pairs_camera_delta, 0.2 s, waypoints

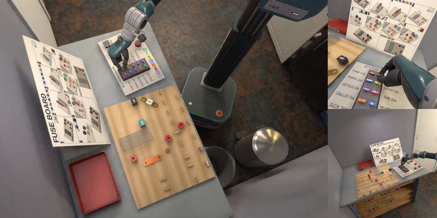R -185 -184 1095, 6 66 75, -91 35 -23, 0, tips 16 40 125, 17 54 126, 6 44 63, -11 43 56, -22 41 51. Base. Camera 1045, 8 -31 -95

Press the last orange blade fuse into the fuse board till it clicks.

position x=+0 y=+0 z=+0 rotation rx=+0.2 ry=-0.2 rz=+0.1 thumb thumb_x=+1 thumb_y=+11 thumb_z=-4 index index_x=+1 index_y=-11 index_z=-4 middle middle_x=+0 middle_y=+0 middle_z=+0 ring ring_x=+0 ring_y=+0 ring_z=+0 little little_x=+1 little_y=+0 little_z=+0 | base forward=+0 left=+0 turn_left=+0.0
